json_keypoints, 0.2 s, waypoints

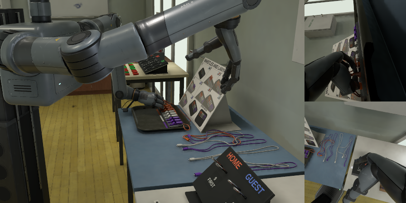R 589 -138 385, -62 24 -75, 78 15 -61, 96, tips 17 -13 122, 29 106 123, 6 107 125, -18 107 121. L 354 592 32, 67 55 -50, -72 64 -27, 0, tips 17 -32 108, 25 -54 109, 6 -44 68, -13 -42 60. Base. Camera 597 -975 558, -18 94 -30, 98 18 -1
{"right": {"points": [663.8, -166.0, 474.3, 543.7, -146.1, 420.1, 634.3, -129.1, 349.7], "thumb": [16.8, -12.7, 121.9], "index": [29.1, 106.0, 123.5], "middle": [5.6, 106.9, 124.6], "ring": [-18.0, 106.8, 121.1]}, "left": {"points": [273.4, 526.1, 91.6, 346.8, 598.4, 29.2, 361.3, 585.5, 34.7], "thumb": [16.5, -32.3, 107.8], "index": [24.5, -53.5, 109.1], "middle": [5.6, -44.5, 67.6], "ring": [-13.4, -41.6, 60.4]}, "base": [0.0, 0.0, 0.000]}

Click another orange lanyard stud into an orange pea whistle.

{"right": {"points": [663.8, -165.9, 474.2, 543.7, -146.0, 420.0, 634.3, -129.0, 349.6], "thumb": [16.8, -12.6, 122.0], "index": [29.1, 105.9, 123.5]}, "left": {"points": [274.1, 526.3, 96.3, 346.8, 598.4, 32.9, 361.4, 585.7, 38.3], "thumb": [17.5, -35.3, 106.8], "index": [24.5, -50.5, 107.1], "middle": [5.6, -43.9, 66.7], "ring": [-13.4, -41.6, 59.3]}}
